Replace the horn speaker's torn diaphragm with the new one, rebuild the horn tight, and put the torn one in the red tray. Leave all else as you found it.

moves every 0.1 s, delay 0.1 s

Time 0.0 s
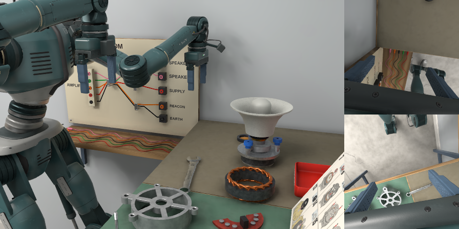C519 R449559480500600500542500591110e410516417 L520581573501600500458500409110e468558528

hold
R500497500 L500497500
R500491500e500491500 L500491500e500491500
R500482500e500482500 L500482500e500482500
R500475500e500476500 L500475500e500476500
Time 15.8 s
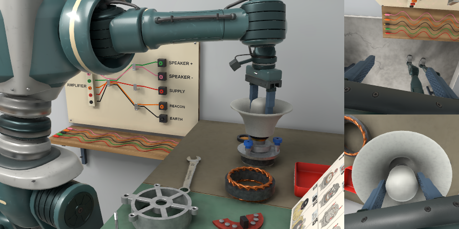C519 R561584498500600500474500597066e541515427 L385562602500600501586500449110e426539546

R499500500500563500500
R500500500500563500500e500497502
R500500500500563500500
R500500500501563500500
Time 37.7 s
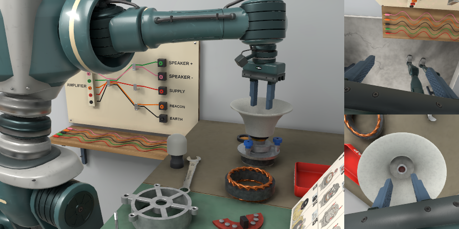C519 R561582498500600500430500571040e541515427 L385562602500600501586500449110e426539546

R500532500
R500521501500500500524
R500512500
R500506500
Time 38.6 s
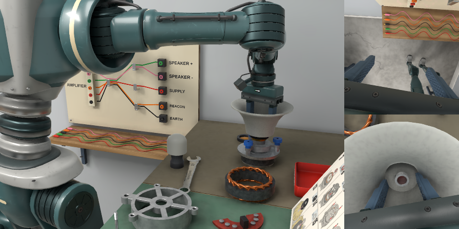C519 R561596498500600500430500572059e542518430 L385562602500600501586500449110e426539546

R500492500
R500481500
R499466501
R495459503
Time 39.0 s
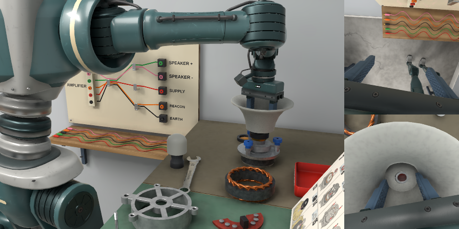C519 R561591498500600499430500572059e542517429 L386562602500600501586500449110e426539546

R482473511
R468496519
R459517523500500500500e502497519
R459527524e503501525
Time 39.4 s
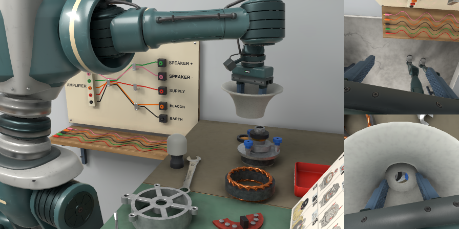C519 R552584503500600500430500572059e542515430 L386562602500600501586500449110e426539546

R459532523e502504529
R459533523
R459534522
R459533523
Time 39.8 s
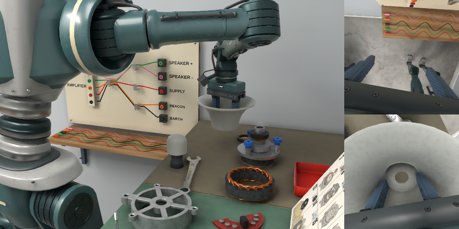C519 R535597513500600499430500572059e542516441 L386562602500600501586500449110e426539546

R462536521
R469537518
R479534512
R490527506
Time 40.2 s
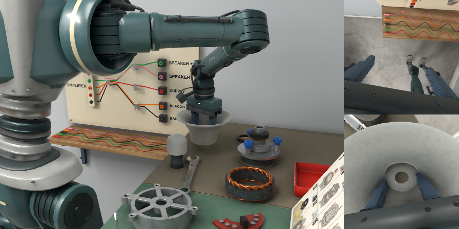C519 R520613521500600499430500572059e541522457 L386562602500600501586500449110e426539546

R496519502
R499510500
R500504500
hold
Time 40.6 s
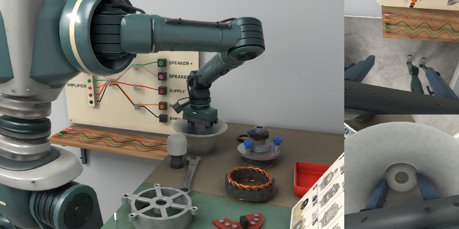C519 R518619522500600500430500572059e540527461 L385562602500600501586500449110e426539546

hold
R501502500501500500490
R501502500501500500490
R501501500501500501490
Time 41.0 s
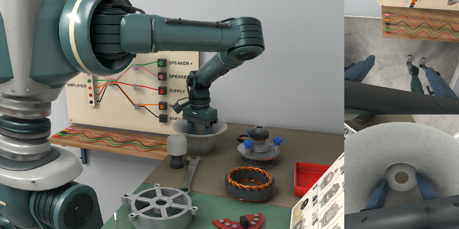C519 R519619522501600500430501572053e540527461 L385562602500600501586500449110e426539546

R500500499500500501491
hold
R500500500
R500498500
R500485500
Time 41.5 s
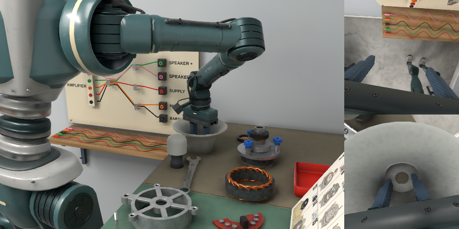C519 R519620522500600500431500572040e540527461 L385562602500600501586500449110e426539546

R500470500
R500457500501502500500e504478488
R500451500500506500500e503477488
R501448500500518500500e502476488
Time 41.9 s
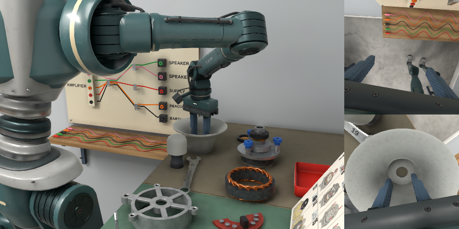C519 R519609522500600500431500572040e541522458 L385562602500600501586500449110e426539546

R503451498500530500528
R514459492500536501500
R528471485500537501500
R539489478499537501500
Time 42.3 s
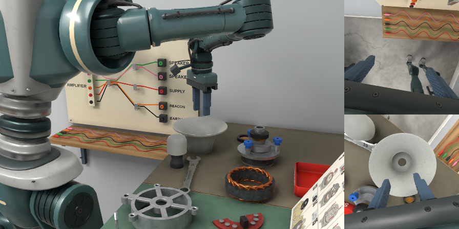C519 R521589521500600501461499592054e542513451 L385562602500600501586500449110e426539546

R543503475499536500500
R544511474499536500500
R544512475500536500500e500505476
R545511475500536500500e499504479
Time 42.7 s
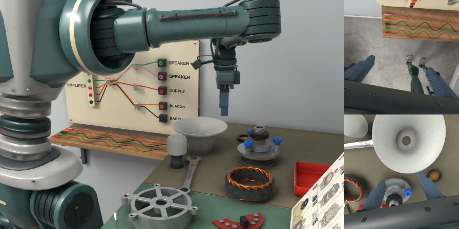C519 R538588511500600500513500599068e542515438 L386562602500600501586500449110e426539546

R545510475500537499500e498503480
R540510477500536499500e498504484
R533507482500533500500
R519504489500521500500
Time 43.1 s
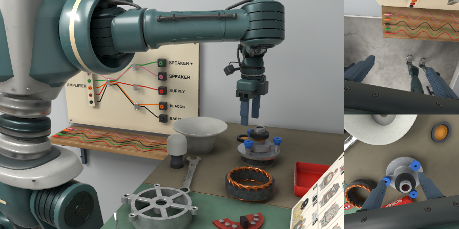C519 R556592501500600500562500579068e542516430 L386562602500600501586500449110e426539546

R507502496
R501500499500501499500
R500500500
R500500500500500500500
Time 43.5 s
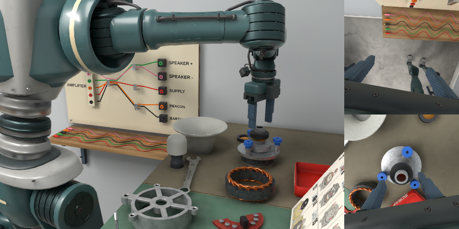C519 R561593498500600500576500566068e542517429 L385562602500600501586500449110e426539546

R500502501
R499511500
R499519500
R500520500
